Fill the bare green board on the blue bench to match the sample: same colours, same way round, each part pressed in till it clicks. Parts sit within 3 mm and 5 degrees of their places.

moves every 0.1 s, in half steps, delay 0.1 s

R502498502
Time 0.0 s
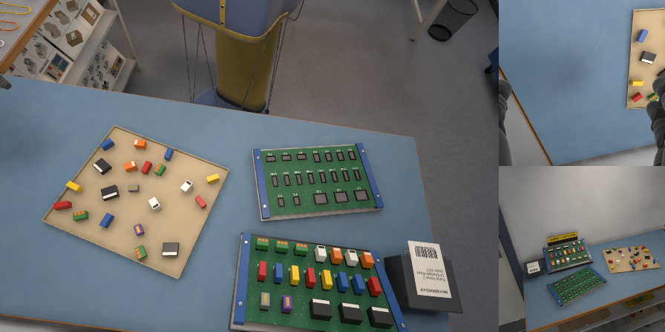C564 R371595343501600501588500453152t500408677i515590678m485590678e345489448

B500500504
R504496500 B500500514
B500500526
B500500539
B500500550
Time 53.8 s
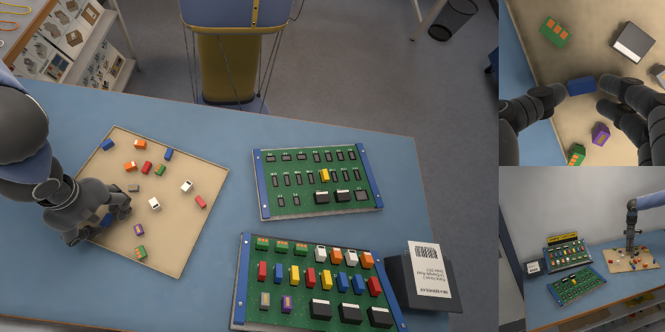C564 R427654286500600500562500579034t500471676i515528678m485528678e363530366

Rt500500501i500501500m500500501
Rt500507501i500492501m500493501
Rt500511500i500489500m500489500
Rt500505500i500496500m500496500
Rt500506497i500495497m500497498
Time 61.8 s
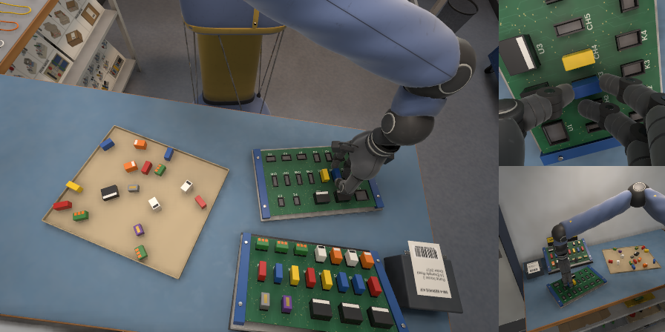C564 R572649318499600507522493597014t500480676i515528680m485507673e474529345

Rt500498499i500504499m500505500
R501498506t500496499i500505499m500511502
Rt500495499i500500499m500514503
Rt500495499i500497499m500513504
Rt500497500i500496499m500510503
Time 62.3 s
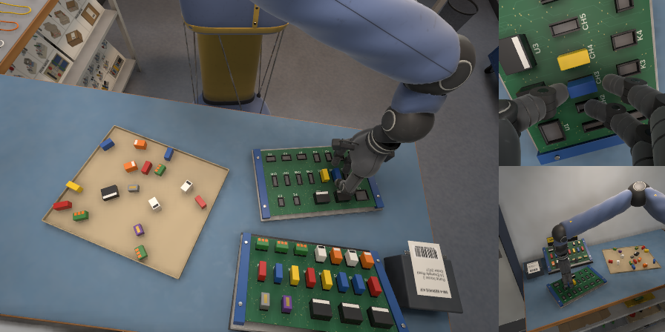C564 R572649319499600507522493597029t500473676i515532679m485516674e474528345

R500492502t500499500m500506502
R500484502t500501501i500498500
R502474502m500502501
R500466502t500498500i500502500m500504500
R492458501500504500500t500498500i500502500m500504500
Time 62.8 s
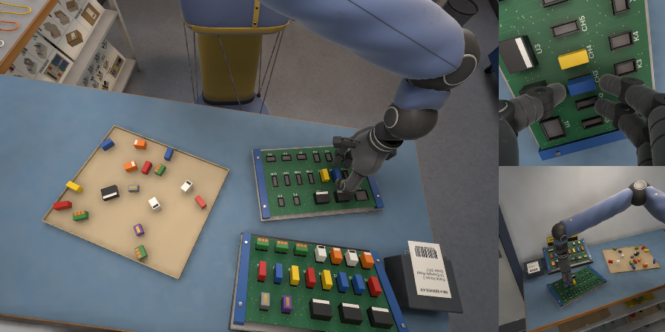C564 R572646319499600508522493597034t500471677i515528678m485526678e474526346

R478456500500512500500
R456458499500522500500
R435462495500532500500e431480495
R417472493500540500500e420464502
R403480492498546500500e405474500
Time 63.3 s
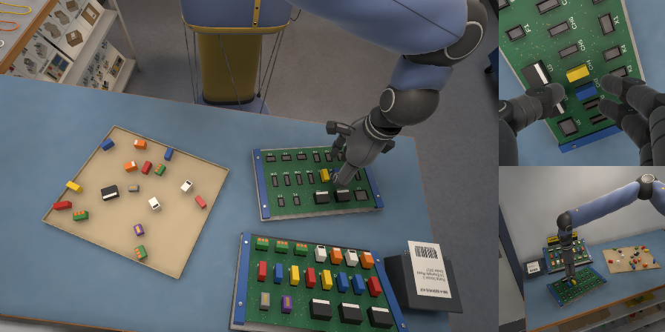C564 R560634318500600507542493591039t500469676i515530678m485530678e457517346

R396488491498550500500e395498493
R398494491500550500500e394514491
R398498491500550502500e399516494
R399500493500550502500e401516500
R399498493500550502500e400516504
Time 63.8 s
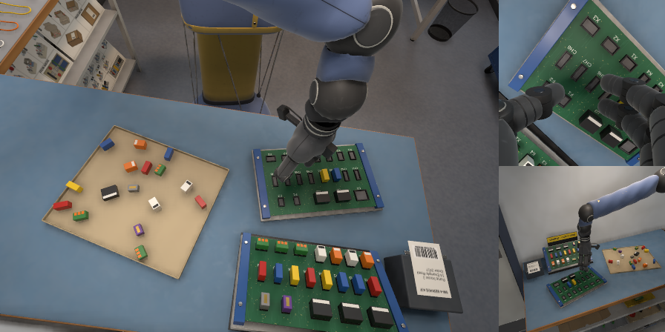C564 R534633316503600505576495565039t500469676i515530678m485530678e432517345

R399496493500550502500e409496516
R398496491500550502500e418482525
R401496492500548502500e416492525
R399498493500550502500e412510521
R398498491500550502500e412516521
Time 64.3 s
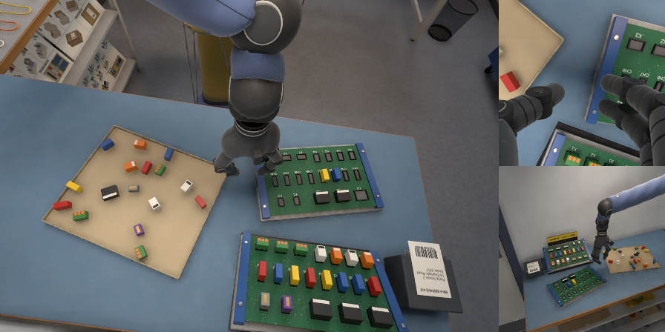C564 R505633313504600502598496522039t500469676i515530678m485530678e405516351

R396498489500550502500e416516525
R398498491500550504500e417514529
R401498492498550504500e425512530
R401498492498550504500e434490539
R399502493500548502500e438490541
